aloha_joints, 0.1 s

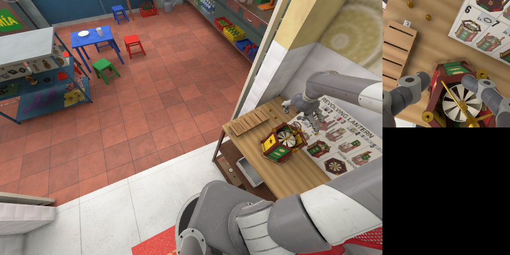R joints 47 47 54 98 136 -58 -27, 699 -127 251, 23 -13 -97, -28 -96 6, 44, tips 0 -35 176, 30 124 157, 0 32 178, -30 124 157. Torso joints 858. Base. Camera 23 185 925, 47 22 -86, 41 -91 0
[0.825, 0.812, 0.936, 1.709, 2.379, -1.007, -0.475, 0.29, 0.000, -0.035, 0.176, 0.030, 0.124, 0.157, 0.000, 0.032, 0.178, -0.030, 0.124, 0.157, 0.858, 0.000, 0.000, 0.000]

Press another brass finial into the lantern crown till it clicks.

[0.738, 0.908, 0.925, 1.571, 2.356, -1.049, -0.521, 0.29, 0.000, -0.035, 0.176, 0.030, 0.124, 0.157, 0.000, 0.032, 0.178, -0.030, 0.124, 0.157, 0.859, 0.000, 0.000, 0.000]
